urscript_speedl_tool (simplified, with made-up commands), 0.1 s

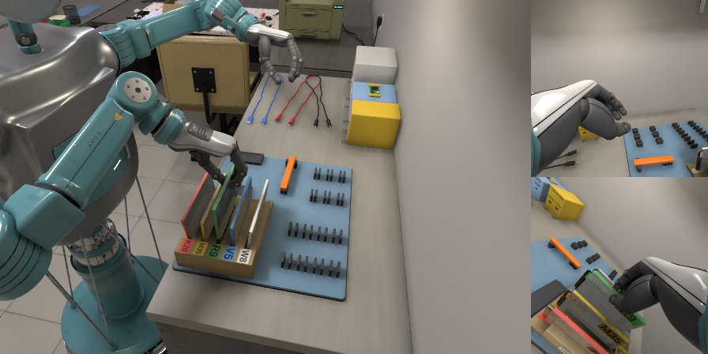R -76 451 517, 18 98 -1, 98 -18 -11, 1, tips 18 40 122, 22 57 124, 5 56 123. L 41 358 765, 20 72 -66, -97 26 -2, 15, tips 14 -32 124, 21 -62 125, 5 -62 125. Base. Camera 586, 0 65 76, 100 0 0

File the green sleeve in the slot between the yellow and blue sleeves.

right: speedl(in_tool([0.001, -0.005, 0.015, 0.09, 0.02, 0.00]), a=5)
right: rq_move(255)
right: set_thumb([0.000, 0.000, 0.000])
right: set_index([0.000, 0.000, 0.000])
right: set_middle([0.000, 0.000, 0.000])
left: speedl(in_tool([0.000, 0.000, 0.000, 0.00, 0.00, 0.00]), a=5)
left: rq_move(215)
left: set_thumb([0.000, 0.000, 0.000])
left: set_index([0.000, 0.000, 0.000])
left: set_middle([0.000, 0.000, 0.000])
set_base([0.000, 0.000, 0.00])
